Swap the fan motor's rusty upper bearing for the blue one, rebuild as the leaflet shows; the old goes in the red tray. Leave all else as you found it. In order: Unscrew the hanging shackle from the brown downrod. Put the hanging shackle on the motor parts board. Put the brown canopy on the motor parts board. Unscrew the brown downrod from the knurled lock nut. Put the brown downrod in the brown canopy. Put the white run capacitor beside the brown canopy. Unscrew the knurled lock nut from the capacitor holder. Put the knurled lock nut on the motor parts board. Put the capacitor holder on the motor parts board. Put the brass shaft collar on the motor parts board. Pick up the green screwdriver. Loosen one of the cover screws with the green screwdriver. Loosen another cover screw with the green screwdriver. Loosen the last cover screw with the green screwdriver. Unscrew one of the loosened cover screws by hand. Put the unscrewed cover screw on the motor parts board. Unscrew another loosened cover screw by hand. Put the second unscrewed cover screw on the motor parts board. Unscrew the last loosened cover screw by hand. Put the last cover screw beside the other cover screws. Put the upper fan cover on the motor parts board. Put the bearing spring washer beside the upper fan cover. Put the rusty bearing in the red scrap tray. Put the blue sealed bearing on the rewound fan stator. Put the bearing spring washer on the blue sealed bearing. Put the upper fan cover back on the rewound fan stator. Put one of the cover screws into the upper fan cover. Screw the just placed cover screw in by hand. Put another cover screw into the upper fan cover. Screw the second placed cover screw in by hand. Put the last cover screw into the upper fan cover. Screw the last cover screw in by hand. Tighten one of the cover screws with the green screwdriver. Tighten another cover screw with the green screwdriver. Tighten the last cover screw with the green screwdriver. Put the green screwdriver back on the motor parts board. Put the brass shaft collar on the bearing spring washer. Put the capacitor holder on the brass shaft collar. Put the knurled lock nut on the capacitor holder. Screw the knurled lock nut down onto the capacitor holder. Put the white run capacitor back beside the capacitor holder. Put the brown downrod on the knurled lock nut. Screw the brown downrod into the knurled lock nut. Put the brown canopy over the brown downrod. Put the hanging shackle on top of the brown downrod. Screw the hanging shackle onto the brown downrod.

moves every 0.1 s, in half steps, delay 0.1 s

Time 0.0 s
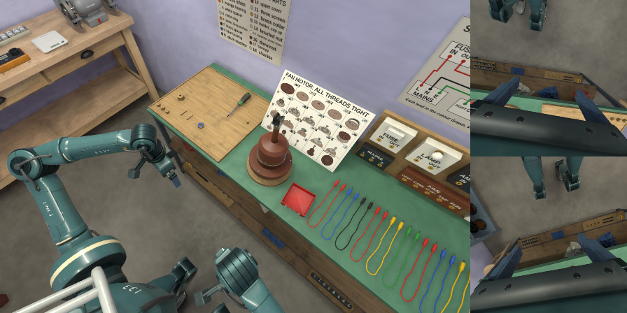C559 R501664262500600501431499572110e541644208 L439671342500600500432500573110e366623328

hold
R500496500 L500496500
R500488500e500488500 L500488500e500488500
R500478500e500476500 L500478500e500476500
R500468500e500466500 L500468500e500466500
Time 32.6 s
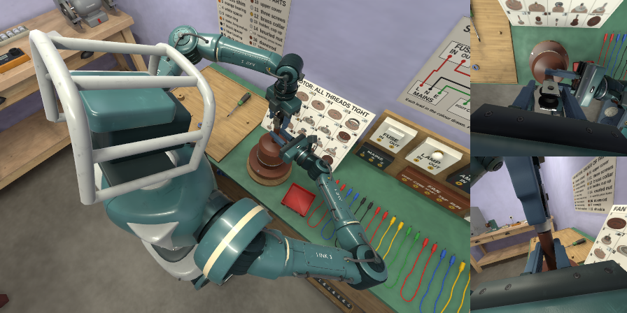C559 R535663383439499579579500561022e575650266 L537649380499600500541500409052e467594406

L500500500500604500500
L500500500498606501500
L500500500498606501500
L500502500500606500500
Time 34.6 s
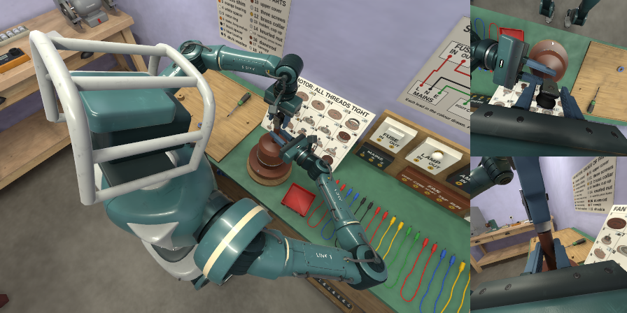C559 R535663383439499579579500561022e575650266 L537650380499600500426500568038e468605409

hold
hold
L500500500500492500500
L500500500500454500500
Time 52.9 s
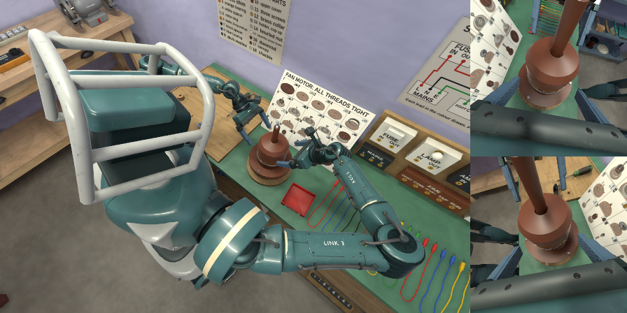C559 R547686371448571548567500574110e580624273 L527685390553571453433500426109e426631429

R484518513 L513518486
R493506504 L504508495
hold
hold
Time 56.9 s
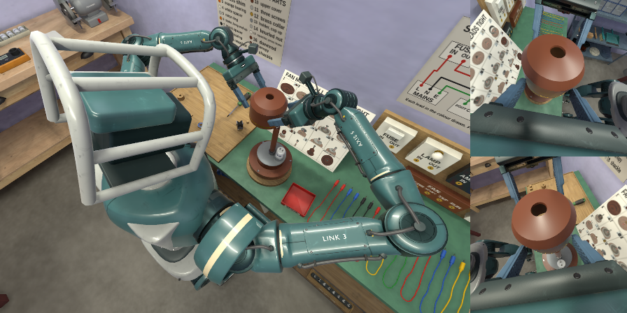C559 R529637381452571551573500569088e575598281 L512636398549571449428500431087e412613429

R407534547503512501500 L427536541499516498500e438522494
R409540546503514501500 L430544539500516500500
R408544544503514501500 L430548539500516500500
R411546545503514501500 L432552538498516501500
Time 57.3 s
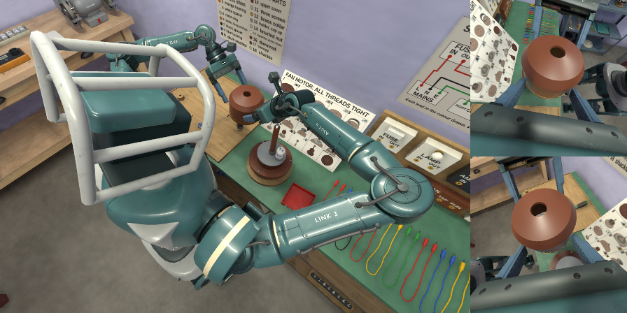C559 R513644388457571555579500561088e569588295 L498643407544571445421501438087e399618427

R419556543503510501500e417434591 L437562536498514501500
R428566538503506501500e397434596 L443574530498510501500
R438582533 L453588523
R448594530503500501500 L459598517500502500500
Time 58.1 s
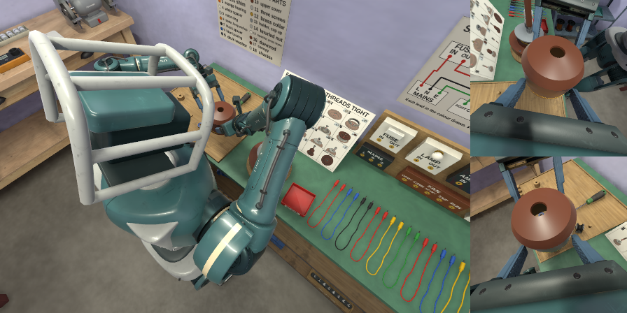C559 R487682401461571558584501555087e526579334 L475681421539571441416501445086e386629422

R474596519e487584557 L480602506
R484594513e512588544 L491598500
R491592509e535598531 L498596496
R497586506e540596520 L502592495
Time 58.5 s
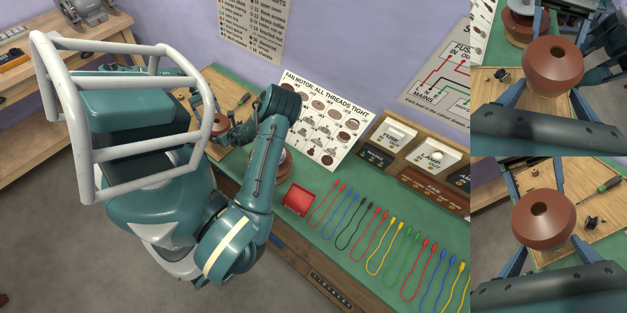C559 R484701403461571559584501555087e529598343 L471699424539571441416501445086e389635423

R497572504e535586511 L502578492
R496554505e523566506 L502558492
R497532506e513542502 L502534495
R497516506e503520501 L503518494
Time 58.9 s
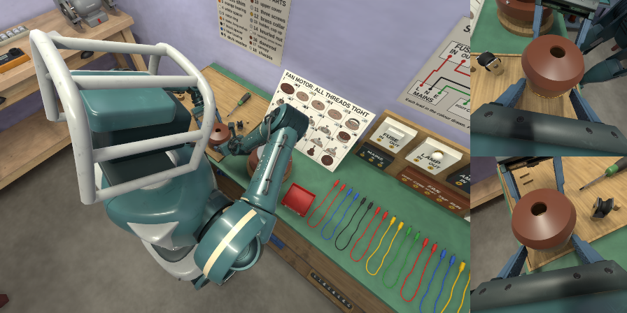C559 R484715403461571559584501555087e535612344 L471714424539571441416501445086e392640423

Re498506501
hold
hold
hold
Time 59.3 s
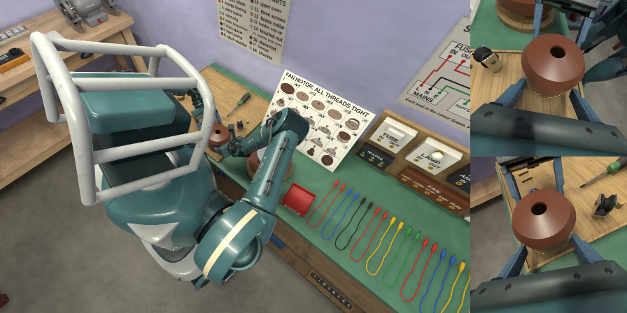C559 R484715403461570559584501555087e535613344 L471715424539571441416501445086e392640423

R497504504500500500523 L505502493497500499523
hold
R498502505 L502502495
hold
hold
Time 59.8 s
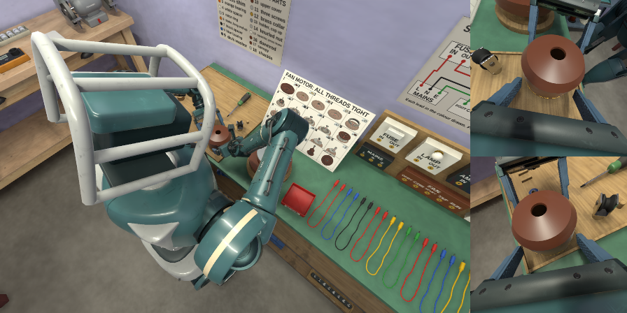C559 R484716404461570559584501555110e535614344 L472715423539570441416501445109e392641423

hold
R502498499 L499498503
R508486489e514490493 L495490507
R515472476499500498460e529478482 L491480516
R522456461498498496460e537456471 L483468527
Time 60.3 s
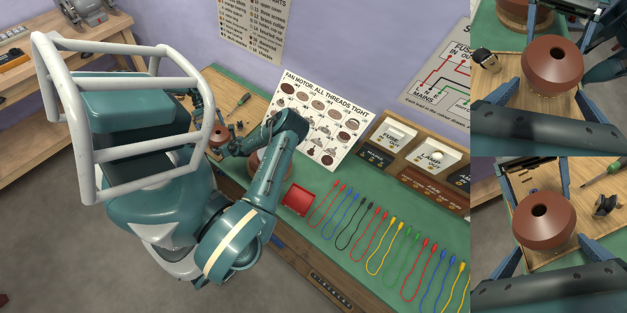C559 R485714402461571559584501555110e538611343 L471714424539570441416501445109e392639423

R522444448493496495460e528434467 L478460535
R514442445487490489460e496414475 L482464530
R505450445480486483460e464404483 L490472519501500502460
R497458447476482481460e442408485 L505478502504496503460
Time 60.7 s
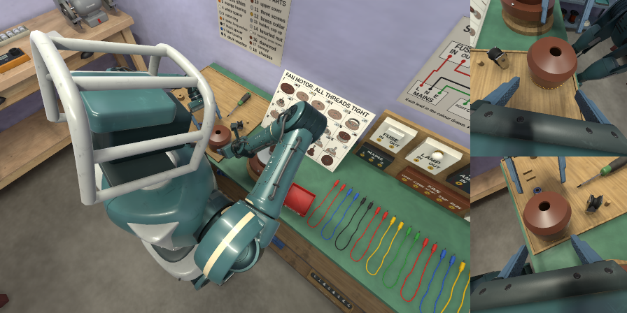C559 R489703391463577553581499559076e537594337 L467706430539570441416501445109e390636423

R496458446474482480500 L522476486506490503460
R498458445474482480500 L543464470511482508460
R500458445475482479500 L563452460514476513460
R510462447480482483500 L570446454515472515460
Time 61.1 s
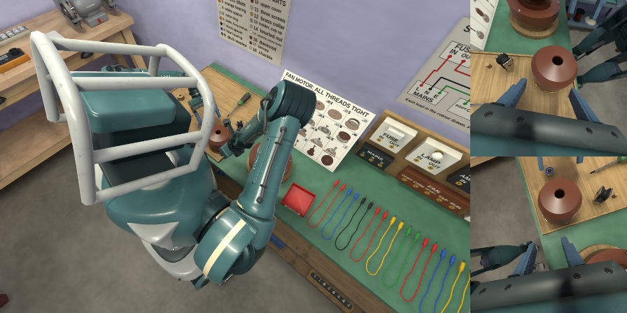C559 R488694380470590533572499569040e525577332 L473700426541576449422500437074e388633423

R526468446485486490500 L569446455515472515465e519472510
R552476445495488498500 L570444454515472515500e533466516
R573486445504490507500 L568446453513472516500
R573492450506492511500 L559452457510474515500
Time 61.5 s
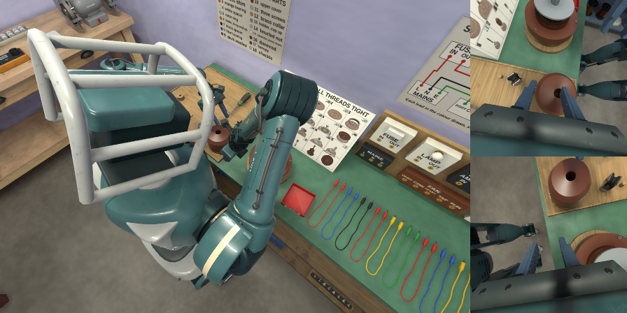C559 R496687368473593523565500576040e535571322 L488688416540585467437500423038e395626426

R561492461506494508500 L548460468509480513500
R553494463506494506500e595526427 L541464471507482512500
R565492456505492509500e622550392 L549456465507478514500
R582492450508492511500e625568361 L562448456509474518500
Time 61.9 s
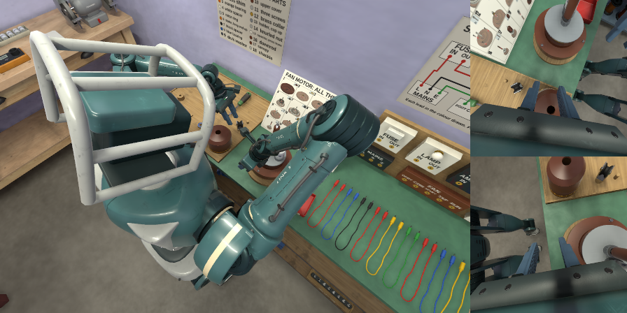C559 R509685359465590526561501579040e557577304 L499679409536591479450500414035e408621429

R587492442508492511500e606580342 L567444451510472519500
R584490444508492511500e577590337 L563446453508472519500
R580490451508494511500e551602340 L561446456506472520500
R576494455511494512500e527608354 L562444454506472520500
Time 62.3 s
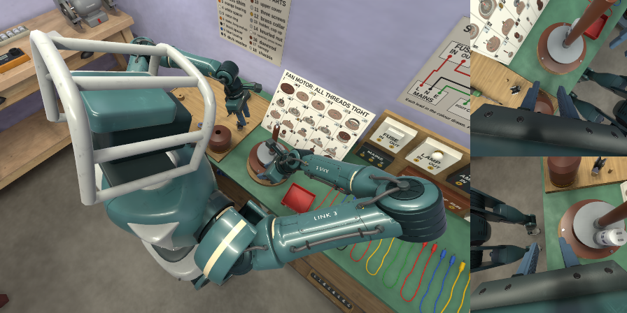C559 R528683347456585529556500583040e575597270 L513667399525596491468500405035e431610427

R561500474515500515500e510596395 L567440451507470521500
R537508501518508517500e502576440 L566442449504472520500
R517514523520512521500e502566470 L563444453502472521500
R508516532523516522500e500562479 L562444454501472520500
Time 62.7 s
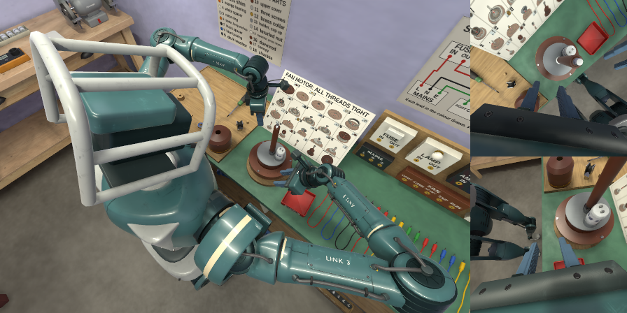C559 R539684344447575540558497582040e577615253 L527654388511599498489500401035e455599416

R505518536523518522500e501558488 L551454459501478515500
R505518536523518522500 L534468471501486511500
R505516536524518524500 L516484487
R506516537524518524500 L505494497500498500500
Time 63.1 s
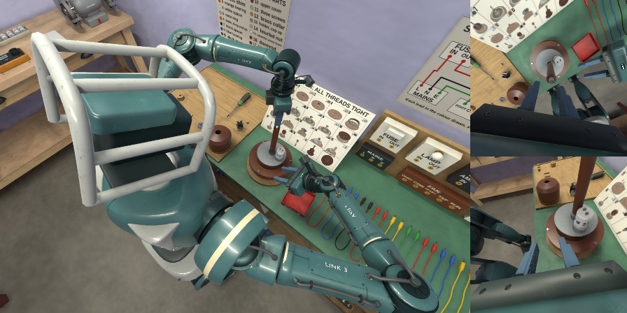C559 R540688351442557558568495573040e577626252 L536645380500600500504500400035e466595406

R508518536525518521500
R507518535525518521500
R507518535524518524500
R507516535524516524500
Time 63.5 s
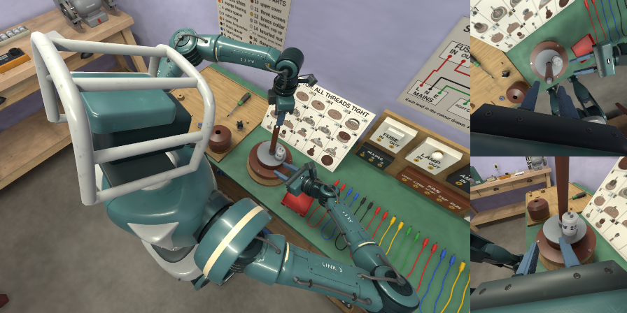C559 R542692360443533575579496562040e576639252 L536645380500600500504500400035e466595406

R508516532523516522500
R508516532523516522500
R507514526520514517500
R505510518513510511500
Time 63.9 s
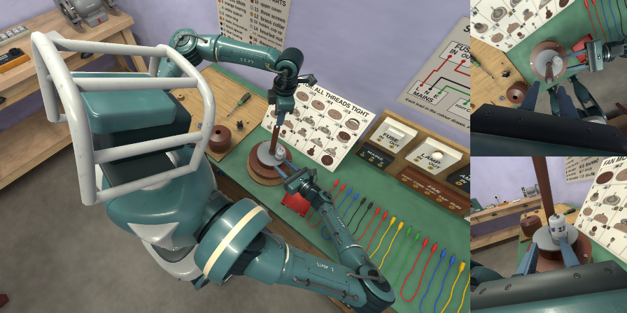C559 R544695366447513584585499553040e572653254 L536645380500600500504500400035e466595406

R502504508507506505500
hold
hold
hold
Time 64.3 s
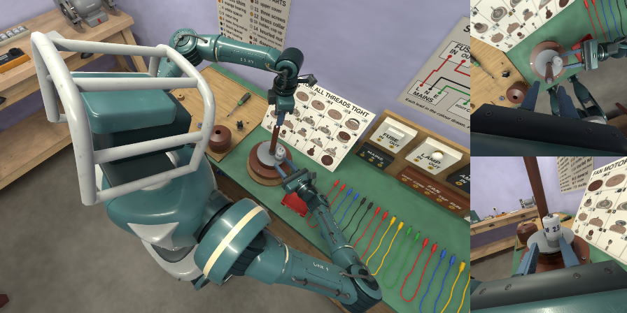C559 R544696368450508586587499550040e571655255 L536645380500600500504500400035e466595406

hold
L502510499501510502500
L502524499501522502500
L502542499498526501500
L502552499497524499500
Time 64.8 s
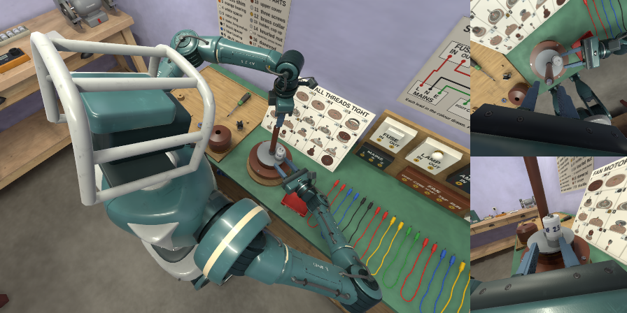C559 R544696367450508586587499550040e571655255 L537649380499600500494500400035e467598407

L502558499500516500500
L499556498
L499542498
L498528501
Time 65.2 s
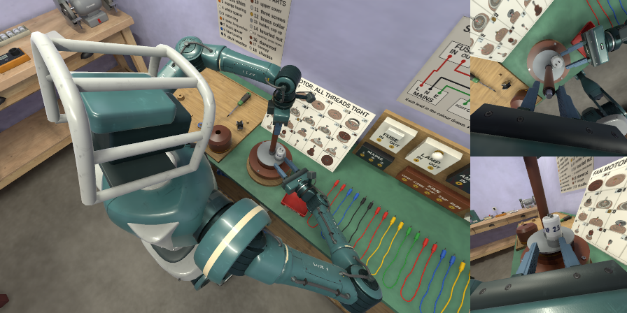C559 R544696367450508586587499550040e571655254 L537661380499600500484500401035e468604408

L500514500
L500504500
hold
L500500500500500500481
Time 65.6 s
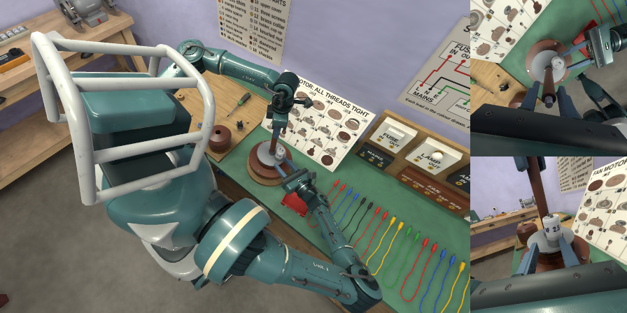C559 R544696367450508586587499550040e571655255 L537663380499600500484500401035e468605409

L500500500
hold
hold
L500500500500504500500
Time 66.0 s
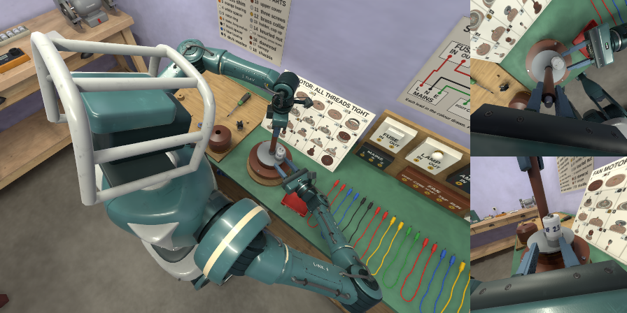C559 R544696367450508586587499550040e571655255 L537663380499600500484500401022e468605409

L500500500500530500500
L500500500500560500490
L500500500499572498500e499502503
L500500500497574499500
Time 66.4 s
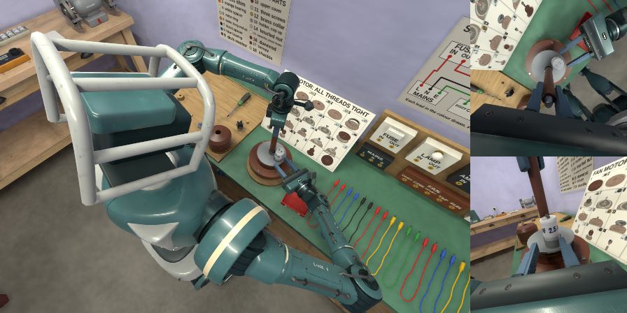C559 R544696367450508586587499550040e571655255 L537663380499600500456500410022e468605409

L500500500498574501500
L502500499500574500500
L500500500500574500500
L500500500498574501500
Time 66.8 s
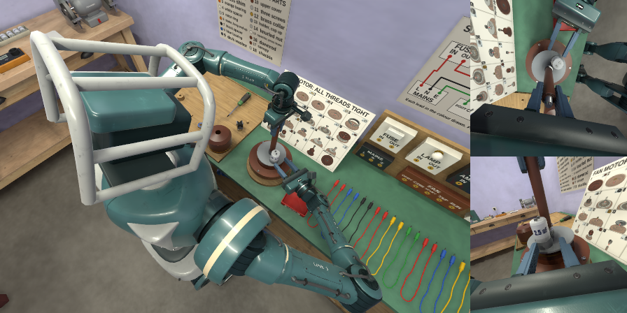C559 R544696367450508586587499550040e571655255 L537663380499600500416499446022e468607409

L500500500498574501500
L500500500498574501500
L499500498498574501500
L499500498498574501500
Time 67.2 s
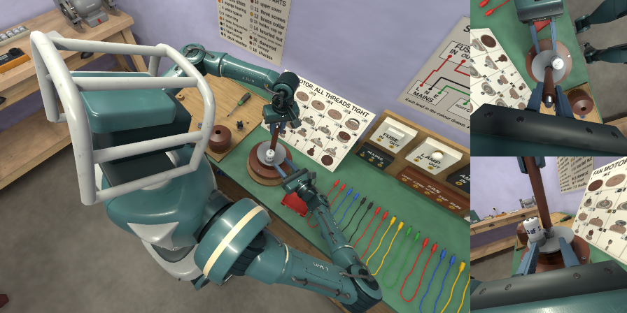C559 R544696367450508586587499550040e571655255 L537663380499600500400499499022e468609410

L500500500498574501500
L500500500498574501500
L500500500498576501500
L499500498500574500500
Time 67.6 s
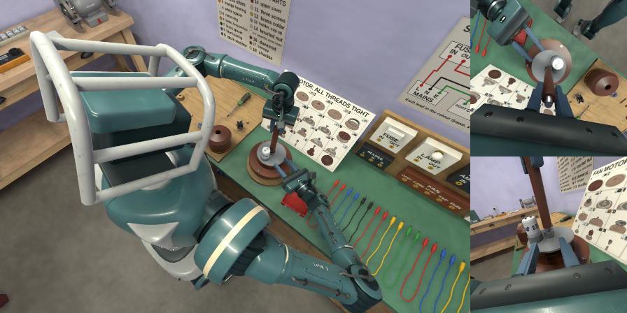C559 R544696368450508586587499550040e571655255 L537663380499600500414500552022e469611410

L499500498500574500500
L500500500498574501500
L500500500498574501500
L500500500498576501500
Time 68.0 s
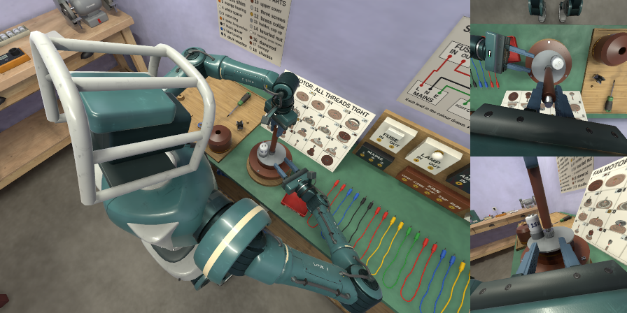C559 R544696367450508586587499550040e571655255 L537663380499600500454500589022e469613410

L500500500500574500500
L500500500500568500500
L500500500500544500500
hold
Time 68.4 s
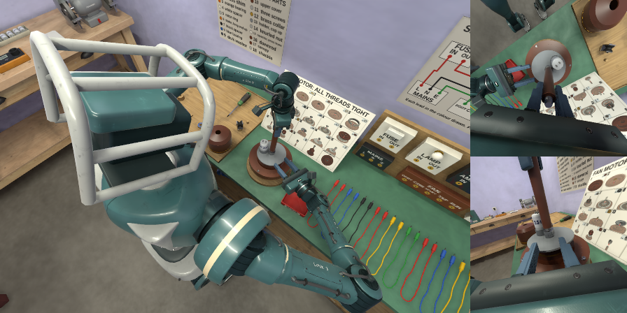C559 R544696367450508586587499550040e571655255 L537663380499600500506500600022e469614410

hold
hold
R495500512
R488500524
